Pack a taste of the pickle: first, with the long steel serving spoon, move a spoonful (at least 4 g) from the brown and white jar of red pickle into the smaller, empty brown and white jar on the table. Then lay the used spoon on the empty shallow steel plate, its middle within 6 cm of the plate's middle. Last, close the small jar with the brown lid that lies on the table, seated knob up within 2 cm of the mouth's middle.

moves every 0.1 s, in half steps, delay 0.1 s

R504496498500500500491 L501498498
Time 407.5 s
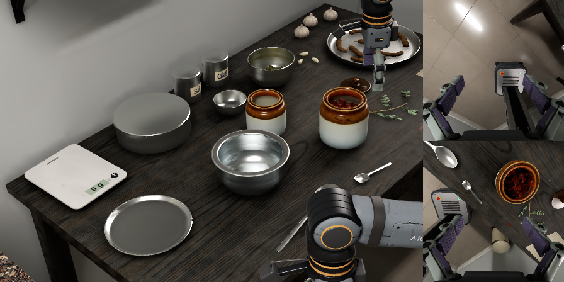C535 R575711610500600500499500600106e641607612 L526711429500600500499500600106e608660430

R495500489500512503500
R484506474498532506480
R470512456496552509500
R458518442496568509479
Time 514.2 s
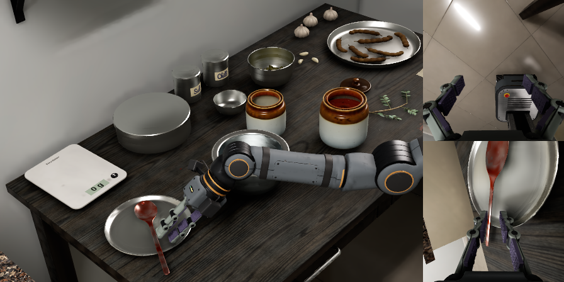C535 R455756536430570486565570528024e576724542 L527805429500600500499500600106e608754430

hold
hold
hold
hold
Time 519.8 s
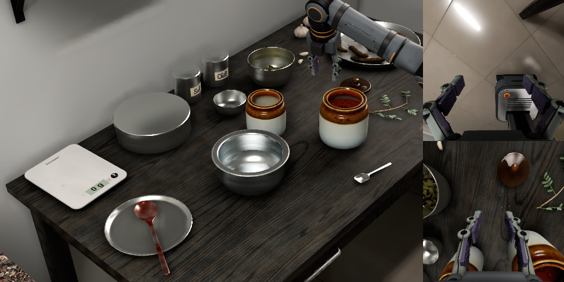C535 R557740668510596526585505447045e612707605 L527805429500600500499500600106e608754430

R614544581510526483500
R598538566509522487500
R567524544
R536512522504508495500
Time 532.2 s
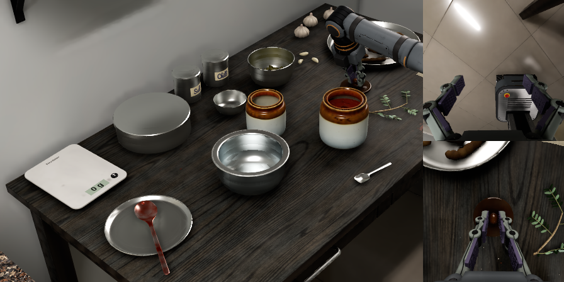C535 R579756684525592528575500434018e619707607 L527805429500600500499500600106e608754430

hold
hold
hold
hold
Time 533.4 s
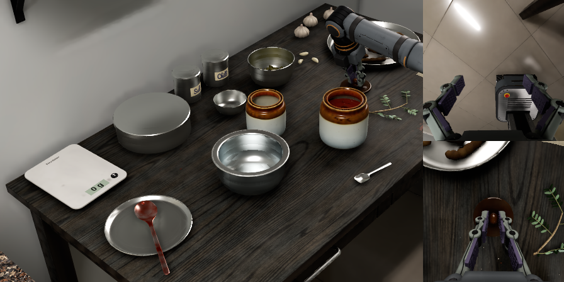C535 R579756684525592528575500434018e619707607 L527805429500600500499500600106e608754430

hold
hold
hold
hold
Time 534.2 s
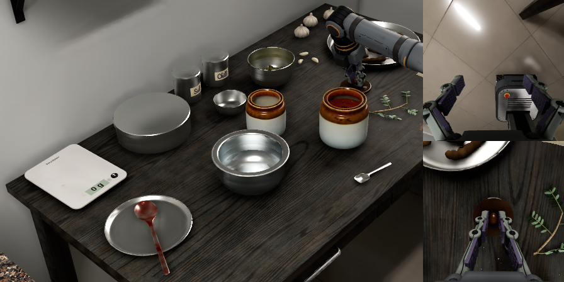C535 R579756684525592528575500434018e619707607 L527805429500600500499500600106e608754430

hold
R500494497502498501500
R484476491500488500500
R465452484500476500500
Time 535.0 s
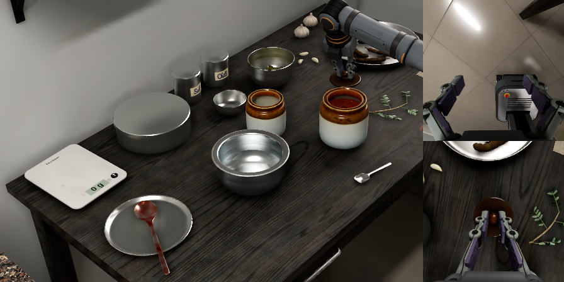C535 R567745679517592534590500456018e618706607 L527805429500600500499500600106e608754430

R413434446499432502500
R417440444500432500500
R421444442500432500500
R425444440500432500500
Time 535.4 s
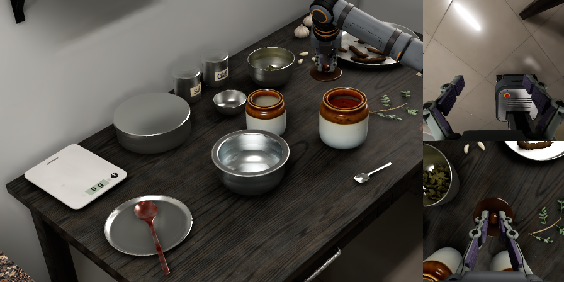C535 R555736672505593537599500488018e617707606 L527805429500600500499500600106e608754430

R429444441500432500500
R430446439499432502500
R431448435499432502500
R429448431500432503500
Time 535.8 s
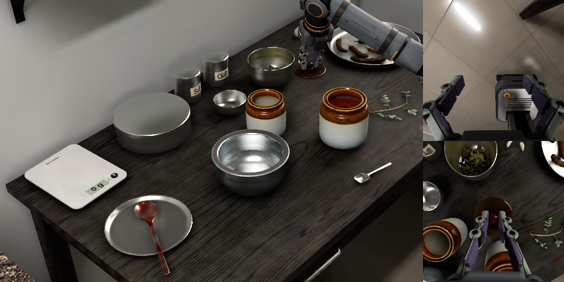C535 R541727661489593536595500530018e613707605 L527805429500600500499500600106e608754430

R423456426500432503500
R416466421500432503500
R406486414500432503500
R400506412500436503500
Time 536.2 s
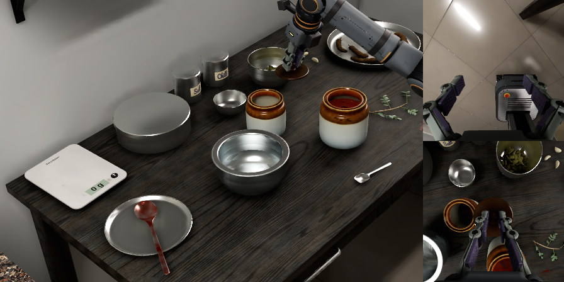C535 R530722651477593530580500560018e608708602 L527805429500600500499500600106e608754430

R409528421502448501500
R427538437500460500500
R457532461
R481518479500488500500
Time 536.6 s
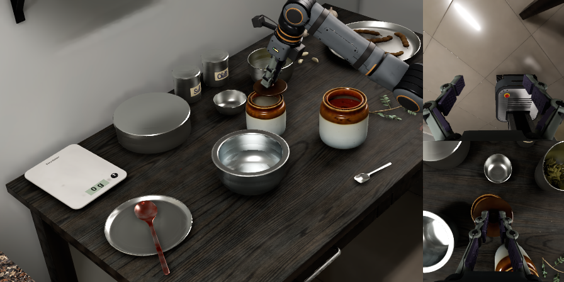C535 R515727639470593522559500581018e598711594 L526805429500600500499500600106e608754430

hold
hold
hold
hold
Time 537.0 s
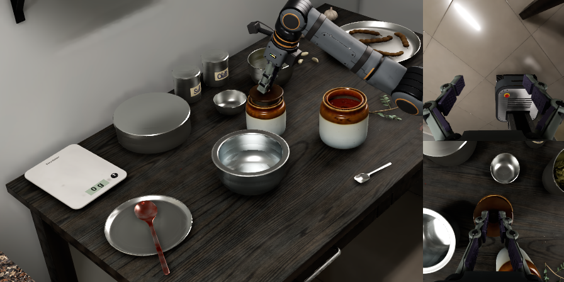C535 R514728638469593522558500582018e597712594 L527805429500600500499500600106e608754430

hold
hold
hold
hold
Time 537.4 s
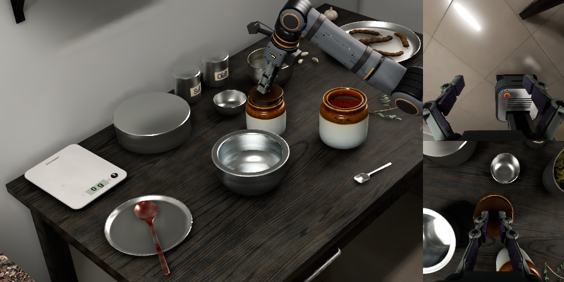C535 R514728638469593522558500582018e597712594 L527805429500600500499500600106e608754430

R501496498
hold
hold
hold
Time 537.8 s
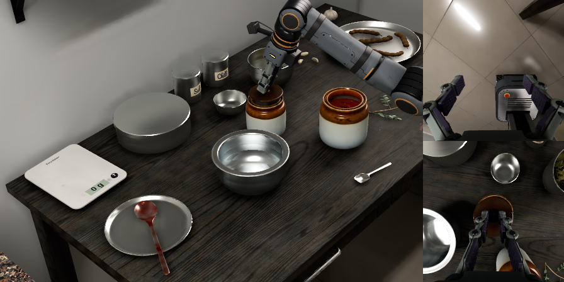C535 R514728638469593521558500582018e597712594 L527805429500600500499500600106e608754430

hold
hold
hold
hold
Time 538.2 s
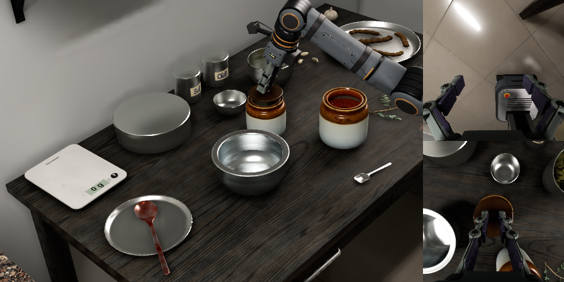C535 R514728638469593522558500582018e597712594 L527805429500600500499500600106e608754430

hold
hold
hold
hold
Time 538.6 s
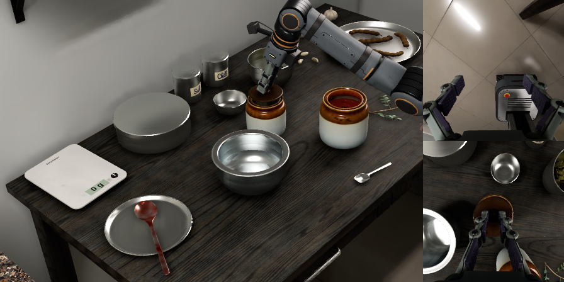C535 R514728638469593522558500582018e597712594 L527805429500600500499500600106e608754430

hold
hold
hold
hold
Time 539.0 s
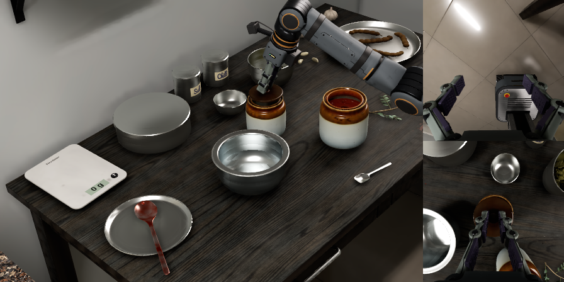C535 R514728638469593522558500582018e597712594 L527805429500600500499500600106e608754430

hold
hold
hold
hold
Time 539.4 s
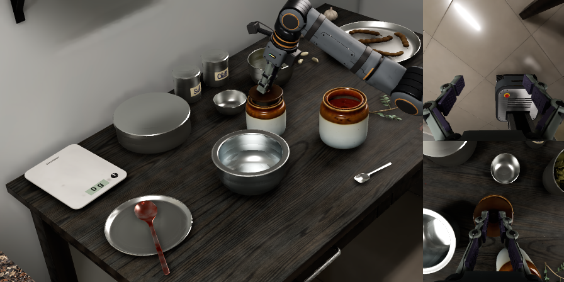C535 R514728638469593522558500582018e597712594 L527805429500600500499500600106e608754430

hold
hold
hold
hold
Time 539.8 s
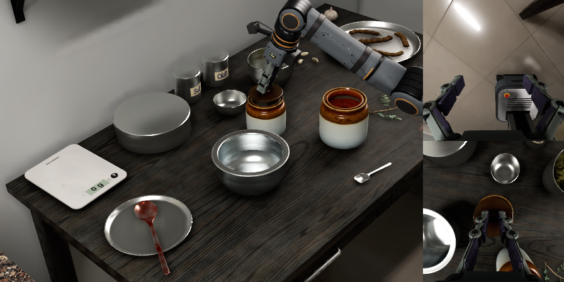C535 R514728638469593522558500582018e597712594 L527805429500600500499500600106e608754430

hold
hold
hold
hold
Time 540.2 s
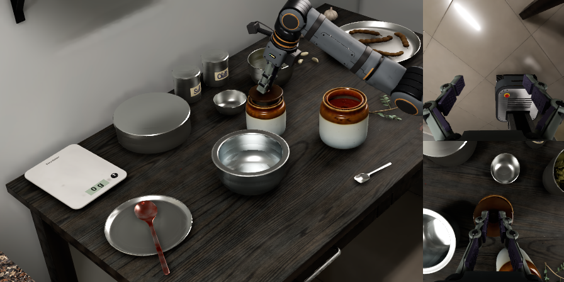C535 R514728638469593522558500582018e597712594 L527805429500600500499500600106e608754430

hold
hold
hold
R502500501
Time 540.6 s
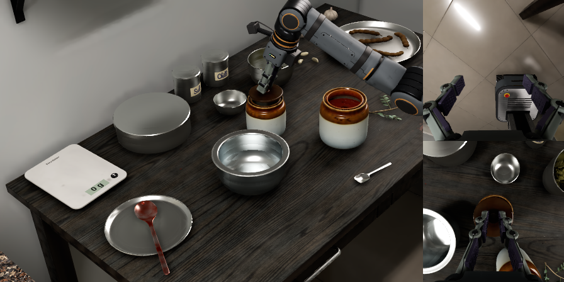C535 R514728638469593522558500582018e597712594 L527805429500600500499500600106e608754430

R500502503
R501506506
R502506504500502500500
R502508501
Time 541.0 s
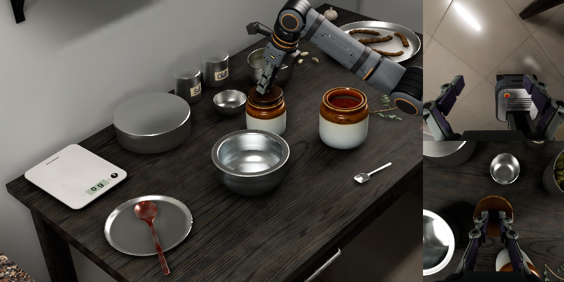C535 R514729639469593521558500582018e597712594 L527805429500600500499500600106e608754430

R503510500
R501512498
R503512500
R504512498
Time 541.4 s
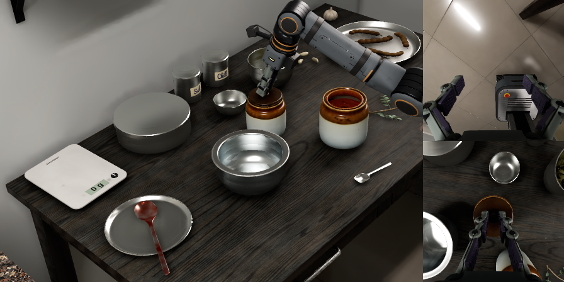C535 R513732639470593522558500581018e597712594 L527805429500600500499500600106e608754430

R504512498
R502496497
hold
R501496498
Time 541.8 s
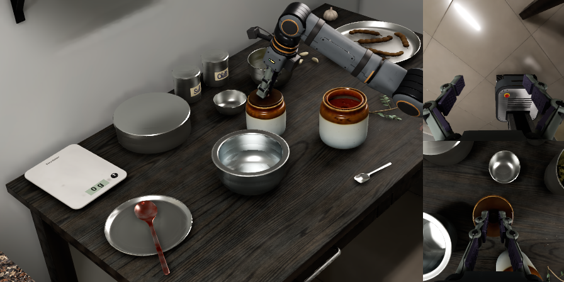C535 R514732639470593522559500581018e598713594 L527805429500600500499500600106e608754430

hold
hold
hold
hold
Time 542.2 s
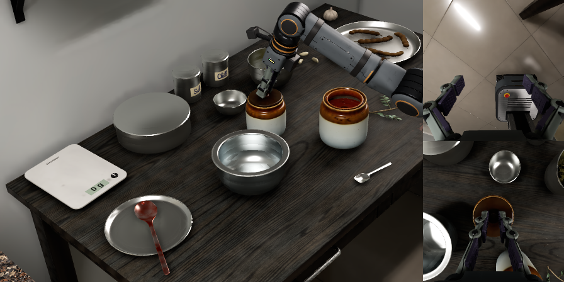C535 R514732639470593522558500581018e597713594 L526805429500600500499500600106e608754430

hold
hold
hold
hold
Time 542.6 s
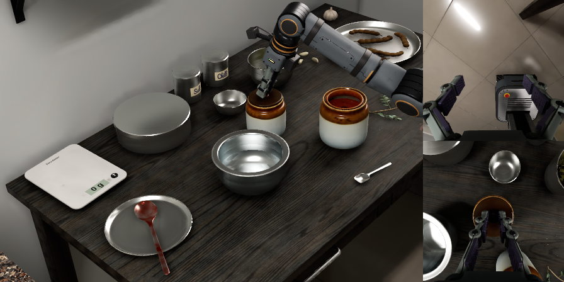C535 R514732639470593522558500581018e597713594 L527805429500600500499500600106e608754430

hold
hold
hold
hold
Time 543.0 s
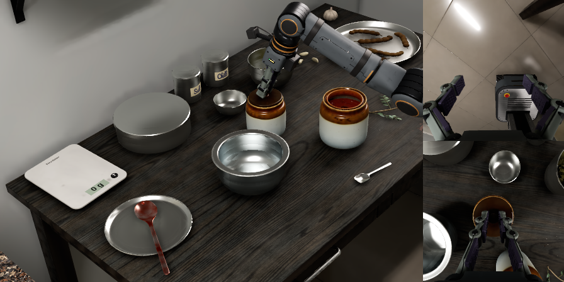C535 R514732639470593522558500581018e597713594 L527805429500600500499500600106e608754430

hold
R502496497500500500524
hold
hold
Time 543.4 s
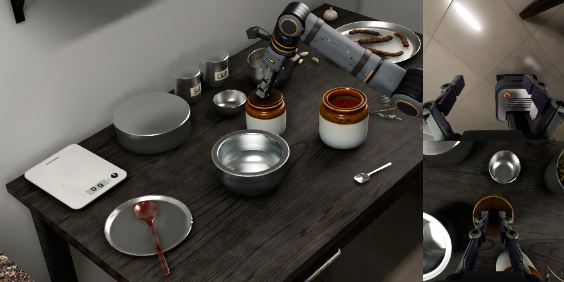C535 R514732639470593522558500581018e597713594 L527805429500600500499500600106e608754430

hold
hold
hold
hold
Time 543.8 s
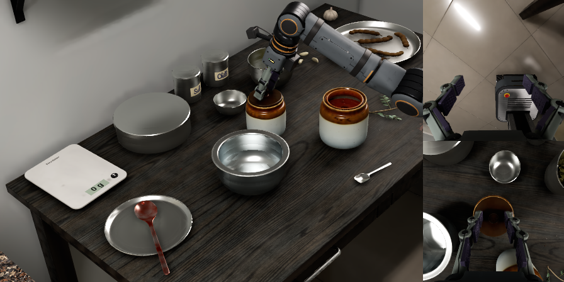C535 R513732639470593522558500581042e597713593 L527805429500600500499500600106e608754430

hold
R504486498502500501507
R506464495
R509438494502500501516
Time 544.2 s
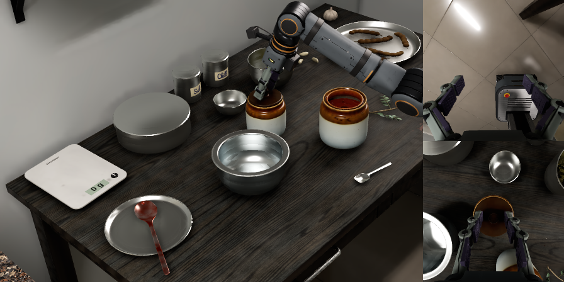C535 R514731639470593522558500581042e597713593 L527805429500600500499500600106e608754430

R510420493500500500500
R511408491500500500515
R511404491
R511406491500500500511
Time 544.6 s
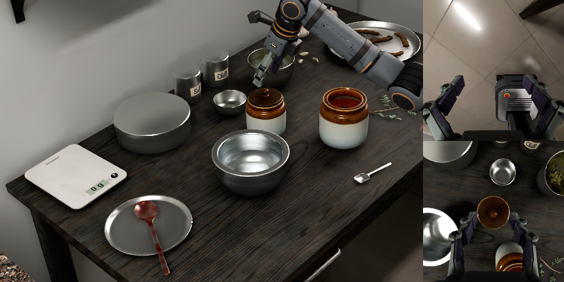C535 R515719638469593522558500581067e595709593 L527805429500600500499500600106e608754430

R511414491
R510432493
R506456495
R505478496
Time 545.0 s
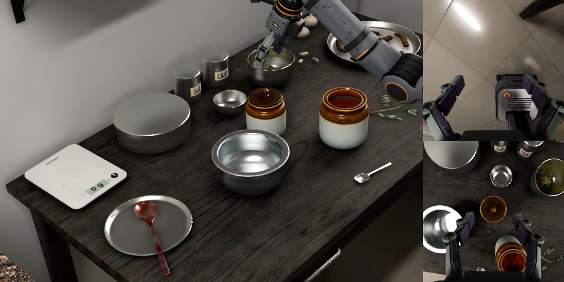C535 R516707637469593522558500581074e591702592 L527805429500600500499500600106e608754430

hold
hold
hold
hold
